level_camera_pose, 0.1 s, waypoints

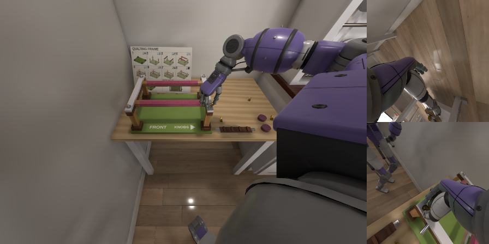R 126 367 421, 17 98 8, -89 19 -42, 19, tips 14 30 124, 24 63 125, 7 64 126, -10 41 66. L -11 842 -447, 92 40 -7, 33 -64 69, 96, tips 15 12 123, 21 -106 124, 4 -106 125, -13 -107 122. Base. Head -40 50. Camera 1326, 0 76 65, 100 0 0
R531592355517598508411519458019t500500500i500500500m500500500r500500500 L497711138592540493533436569096t500500500i500500500m500500500r500500500 B500500500 E500500

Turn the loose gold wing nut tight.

R530592355516598491413518546017t502501500i500499500m499498500 L497710138592540493533436569096 E505500
